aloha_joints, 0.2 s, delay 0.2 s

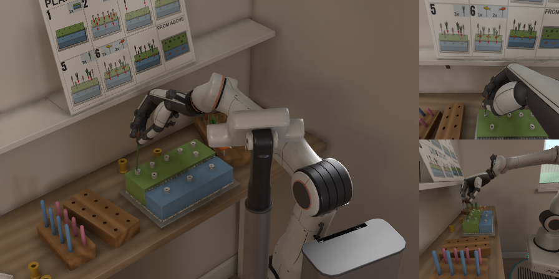R joints -4 -21 117 24 47 -15, 540 179 211, 12 56 -82, 99 -3 12, 3, tips 22 54 177, 34 78 178, 9 79 178, -15 61 79, -31 59 72. Torso joints 301. Base. Camera -924 670 1292, 74 -35 -58, -43 -90 0
[-0.065, -0.374, 2.034, 0.427, 0.814, -0.270, 0.02, 0.022, 0.054, 0.177, 0.034, 0.078, 0.178, 0.009, 0.079, 0.178, -0.015, 0.061, 0.079, -0.031, 0.059, 0.072, 0.301, 0.000, 0.000, 0.000]

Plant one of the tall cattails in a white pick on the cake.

[-0.106, -0.376, 2.034, 0.346, 0.784, -0.201, 0.00, 0.024, 0.063, 0.174, 0.033, 0.072, 0.176, 0.008, 0.075, 0.175, -0.015, 0.061, 0.079, -0.031, 0.059, 0.072, 0.301, 0.000, 0.000, 0.000]
